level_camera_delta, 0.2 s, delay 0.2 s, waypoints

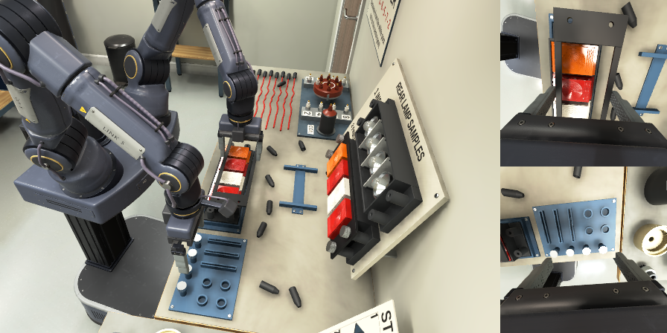R -112 640 454, 0 100 0, -16 0 -99, 110. L -14 670 795, 1 100 0, 99 -1 -15, 95. Base. Camera 773, 1 67 74, 100 -2 0

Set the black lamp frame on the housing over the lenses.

R500500500500500500500 L479514500500500500490 B500500500
